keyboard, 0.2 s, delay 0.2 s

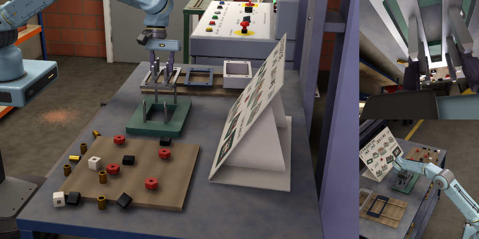R -77 473 1378, -5 97 -25, 99 0 -16, 46. Base. Camera 615, 0 43 90, 100 0 0

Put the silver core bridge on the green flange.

> s21 x10
